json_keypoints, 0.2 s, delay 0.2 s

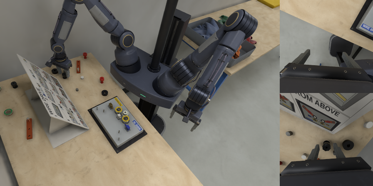R 332 -433 885, 0 0 -100, 21 -98 0, 48. L 241 329 995, 0 0 -100, 0 -100 0, 110. Base. Camera 835 332 1791, -59 -26 -77, -56 82 15
{"right": {"points": [331.5, -432.9, 1005.0, 324.5, -399.7, 885.0, 338.7, -465.8, 885.0]}, "left": {"points": [241.0, 329.2, 1114.6, 240.7, 264.3, 994.5, 240.8, 394.3, 994.7]}, "base": [0.0, 0.0, 0.000]}

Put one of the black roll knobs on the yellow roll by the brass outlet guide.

{"right": {"points": [331.6, -432.4, 998.0, 325.0, -399.3, 878.0, 339.0, -465.4, 878.0]}, "left": {"points": [241.0, 329.2, 1114.6, 240.8, 264.2, 994.6, 240.8, 394.2, 994.6]}, "base": [0.0, 0.1, 0.001]}
